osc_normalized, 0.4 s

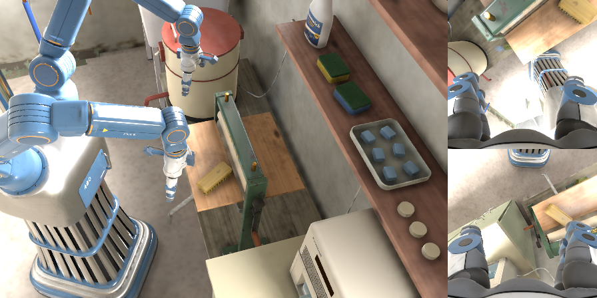R 515 -52 1135, 0 0 -100, 0 100 0, 115, tips 0 -72 116, 15 70 117, -15 70 117. L 437 327 1150, 0 0 -100, 0 -100 0, 115, tips 0 72 116, 15 -71 117, -15 -71 117. Camera 783 -669 2163, -13 58 -80, 97 26 3

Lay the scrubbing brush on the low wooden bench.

[0.003, 0.001, -0.002, 0.000, 0.000, 0.000, -0.82, 0.000, 0.000, 0.000, 0.000, -0.100, 0.028, 0.000, -0.100, 0.028, 0.002, 0.000, -0.002, 0.000, 0.000, 0.000, -1.00, 0.000, 0.000, 0.000, 0.000, 0.000, 0.000, 0.000, 0.000, 0.000]
